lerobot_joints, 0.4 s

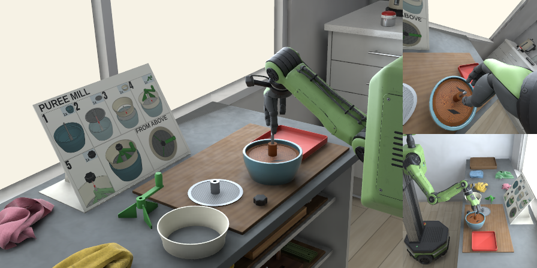R joints 33 28 90 -98 41, 586 -417 158, 0 0 -100, 62 -78 0, 38, tips 14 20 124, 23 73 126, 6 74 125, -10 40 66. Torso joints 689. Base. Camera -189 808 764, 59 -70 -40, -78 -62 -5
{"j1.pos": 33.4, "j2.pos": 28.4, "j3.pos": 90.3, "j4.pos": -97.7, "j5.pos": 41.3, "grip.pos": 40, "thumb_x.pos": 14.4, "thumb_y.pos": 20.2, "thumb_z.pos": 124.4, "index_x.pos": 23.2, "index_y.pos": 73.3, "index_z.pos": 125.5, "middle_x.pos": 5.8, "middle_y.pos": 73.6, "middle_z.pos": 124.9, "ring_x.pos": -9.8, "ring_y.pos": 40.3, "ring_z.pos": 65.9, "t1.pos": 688.5, "forward.pos": 0.0, "left.pos": 0.0, "turn_left.pos": 0.0}

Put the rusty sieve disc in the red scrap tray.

{"j1.pos": 30.3, "j2.pos": 27.9, "j3.pos": 88.8, "j4.pos": -92.9, "j5.pos": 42.0, "grip.pos": 28, "thumb_x.pos": 15.4, "thumb_y.pos": 26.2, "thumb_z.pos": 124.4, "index_x.pos": 23.2, "index_y.pos": 67.3, "index_z.pos": 125.5, "middle_x.pos": 6.8, "middle_y.pos": 68.9, "middle_z.pos": 125.9, "ring_x.pos": -9.8, "ring_y.pos": 40.3, "ring_z.pos": 66.0, "t1.pos": 688.5, "forward.pos": 0.0, "left.pos": 0.0, "turn_left.pos": 0.0}
